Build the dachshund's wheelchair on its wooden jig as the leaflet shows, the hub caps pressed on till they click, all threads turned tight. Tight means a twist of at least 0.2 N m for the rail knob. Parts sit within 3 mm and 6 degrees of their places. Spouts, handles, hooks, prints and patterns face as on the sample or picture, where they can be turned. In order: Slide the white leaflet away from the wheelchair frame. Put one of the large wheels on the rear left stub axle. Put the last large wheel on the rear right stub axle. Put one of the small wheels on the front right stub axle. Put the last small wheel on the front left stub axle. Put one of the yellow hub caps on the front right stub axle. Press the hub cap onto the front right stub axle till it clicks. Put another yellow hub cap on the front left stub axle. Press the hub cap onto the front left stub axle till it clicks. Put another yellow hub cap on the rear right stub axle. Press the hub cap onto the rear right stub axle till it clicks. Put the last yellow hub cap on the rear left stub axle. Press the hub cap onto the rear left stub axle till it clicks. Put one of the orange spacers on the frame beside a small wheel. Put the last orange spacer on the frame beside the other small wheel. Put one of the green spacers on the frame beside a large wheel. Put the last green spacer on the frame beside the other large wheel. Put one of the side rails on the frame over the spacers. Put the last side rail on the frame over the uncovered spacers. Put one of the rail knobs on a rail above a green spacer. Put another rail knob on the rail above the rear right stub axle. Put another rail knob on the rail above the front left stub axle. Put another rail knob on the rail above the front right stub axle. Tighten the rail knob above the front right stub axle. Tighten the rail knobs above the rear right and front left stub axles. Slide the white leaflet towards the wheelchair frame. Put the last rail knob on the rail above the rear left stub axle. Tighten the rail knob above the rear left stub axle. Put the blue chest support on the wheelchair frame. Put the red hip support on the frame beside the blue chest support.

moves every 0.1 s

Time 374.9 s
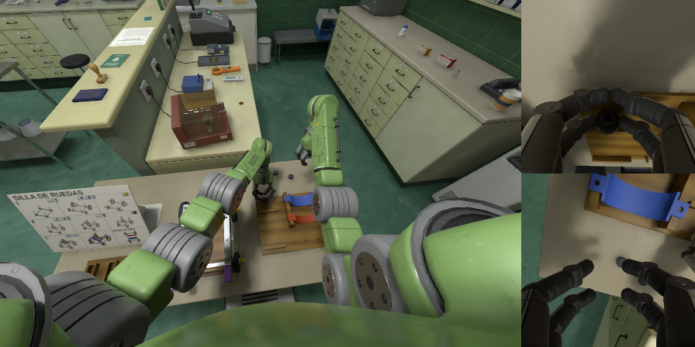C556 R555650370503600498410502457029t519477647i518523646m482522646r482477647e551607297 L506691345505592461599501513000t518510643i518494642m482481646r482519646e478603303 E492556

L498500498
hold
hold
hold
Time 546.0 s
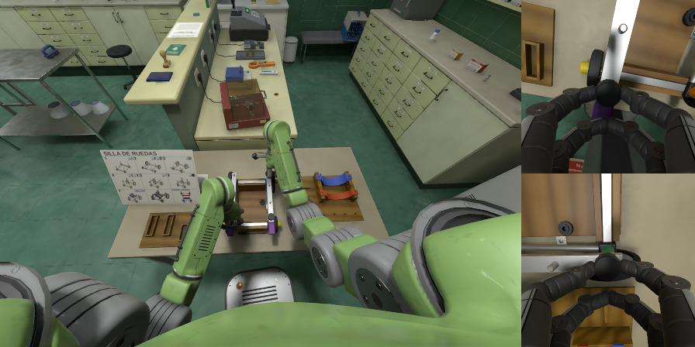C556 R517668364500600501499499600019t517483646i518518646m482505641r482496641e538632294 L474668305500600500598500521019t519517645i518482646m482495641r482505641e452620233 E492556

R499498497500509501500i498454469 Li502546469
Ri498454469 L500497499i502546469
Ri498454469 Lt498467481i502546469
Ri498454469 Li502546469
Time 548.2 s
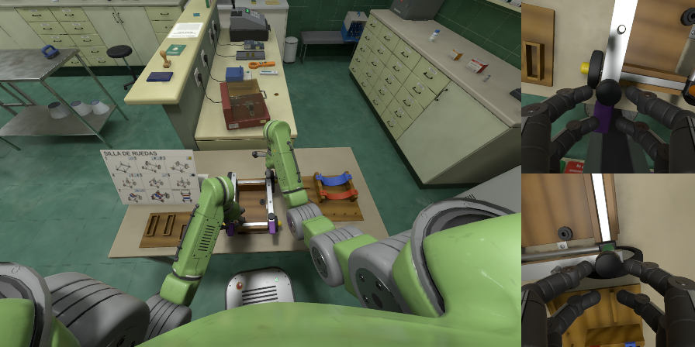C556 R517667364500600501507499600034t518474646i518524646m482519644r482481643e538633295 L475667306500600500598499521036t519527646i518474646m482481644r482519644e452619233 E492556

Rt500497501i500504500m500509503r500490503 Lt499501500i500498500m500491503r500509503
Rt500501500i500501500m500505502r500494502 Lm500495502r500505502
Rt501502500 Lt500498500r500503501
Rr500499501
Ri500500501
hold
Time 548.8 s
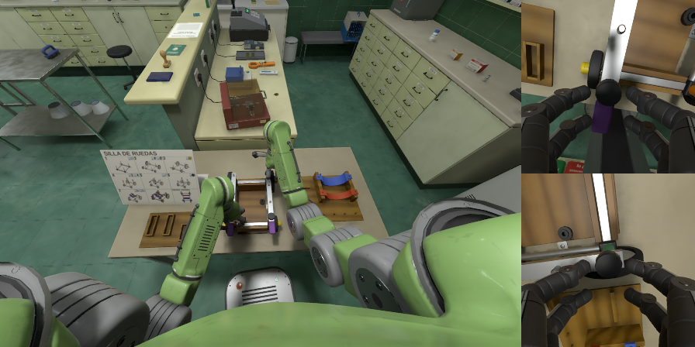C556 R517667364500600500507500600037t519474646i518527647m482526646r482473647e538633294 L474667306500600500598500521037t518526647i518473646m482474646r482527646e452619233 E492556

hold
hold
R499499500
L499500500
hold
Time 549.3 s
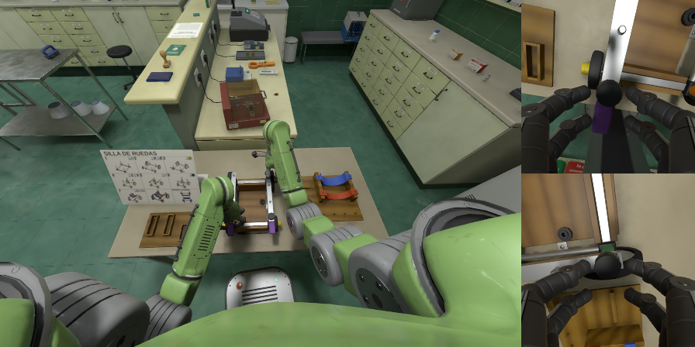C556 R516667364500600500507500600037t519474646i518527647m482526646r482473647e538632295 L474667306500600500598500521037t518526647i518473646m482474646r482527646e452620233 E492556

hold
Ri500499499 Lt500499500
R500500500500495500500t500502500i500495499m500496500r500504499 Li500501500m500502500r500498500
R500500501500488500500t500511497i500482494m500484495r500517495 L501499498t500492498i500511497m500511497r500488497
R500499502500485500500t500503499i500494499m500495499r500506499 Lt500497500i500502500m500502500r500498500
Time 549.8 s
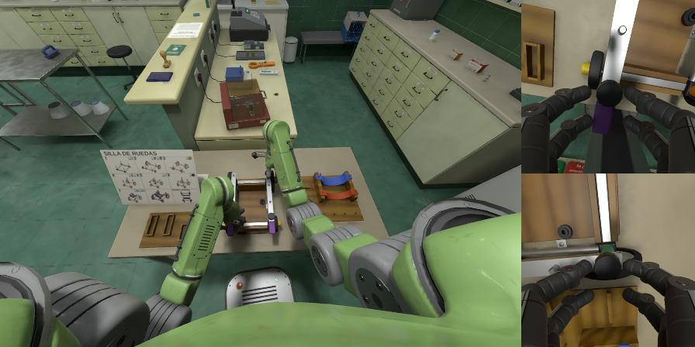C556 R516668364500600500498500600028t519477646i518521645m482521645r482478645e538632295 L474667306500600500598500521032t518524646i518476646m482477646r482524646e452620233 E492556

R500499502500484500500t500511497i500484495m500485495r500516495 L501499499t500494501i500505501m500505501r500495501
R500498501500483500500t499496502i500505502m500508503r500492503 L500499499500505500500t500502501i500497502m500507502r500493502
R500498501500483500500i500507502 L498499499500513500500t500490496i500515495m500515495r500485495
R499499501500483500500t499495502i500508502 L497500498500517500500t500477489i500533484m500531484r500469484
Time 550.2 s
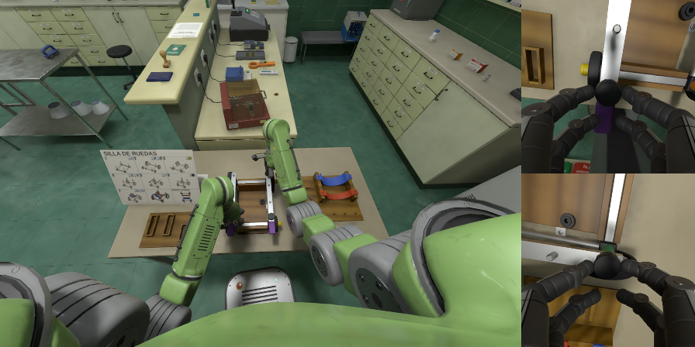C556 R516667365500600500473500596030t518477647i518522646m482520646r482481646e537631296 L474667306500600500599500511025t518520646i518479646m482486646r482514646e452619233 E492556

R499499501500483500500t500498500i500503501 L497500498500518500500t500464480i500548469m500542470r500458469e500502500
R499499501500483500500t501500500 L497499499500518500500i500546471m500532477r500468477
R499499501500483500500i500498499 L498498500500518500500m500530479r500470479
R499499501500484500500t500501500 L498498500500519500500
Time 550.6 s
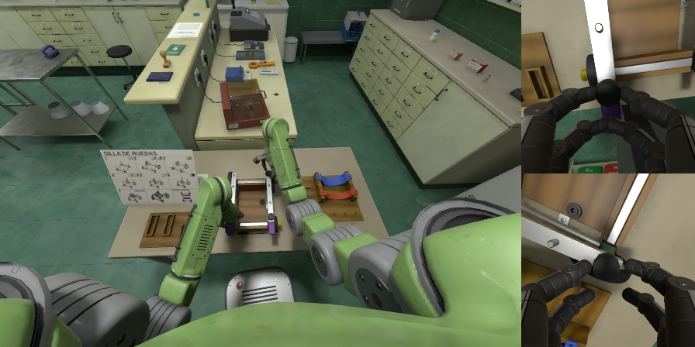C556 R516668366500600500449500586034t519475647i518525647m482524647r482476647e537630297 L473667306500600499599500485021t519518646i518481645m482495641r482505641e452619233 E492556

R499499501500484501500 L498498499501519500500e500502500
R499499500500483501500 L499498499501514500500
R499499500501483500500 L499498498500507500500
R498498499501488500500
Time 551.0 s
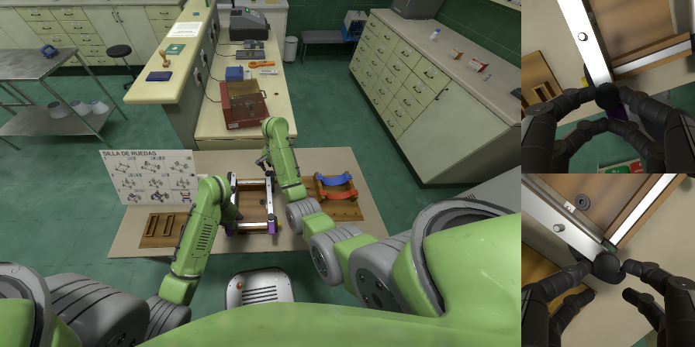C556 R515667367499600500429500570032t518476647i518524646m482524647r482476647e537629297 L472667306500600499594500465019t520517645i518482646m482495641r482505641e452619232 E492556

R499499498500495500500
hold
hold
Rt500504500i500497500m500497500r500504500 Lt499469482i501545470
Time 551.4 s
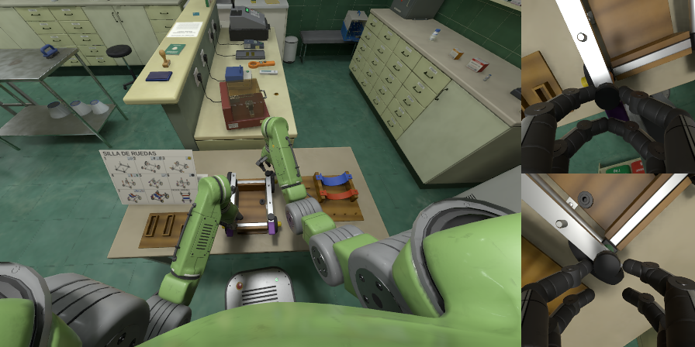C556 R515667367499600499426500567032t518476647i518524646m482524647r482476647e537629297 L472667306500600499594499465019t520516645i518482646m482495641r482505641e452619232 E492556

Rt500510500i500492500m500491500r500509500
Rt500502499i500498499m500498499r500503499
Rt500510496i500486496m500485495r500515495
R499499498t500523489i500469485m500470485r500530484 Li501545470
